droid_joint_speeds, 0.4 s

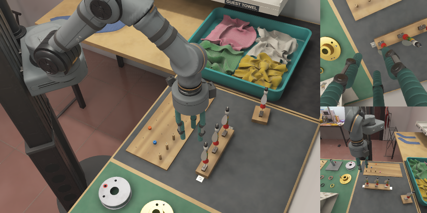R joints 78 -41 39 99 -13 49 -20, 408 -391 1042, 1 -1 -100, 49 87 0, 46. Torso joints 905. Base. Camera 185 -996 1908, 14 64 -75, 95 -31 -9

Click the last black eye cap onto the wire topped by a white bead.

[0.24, -0.14, -0.34, 0.56, 0.07, -0.26, -0.02, 0.64, 0.000, 0.000, 0.000, 0.000]
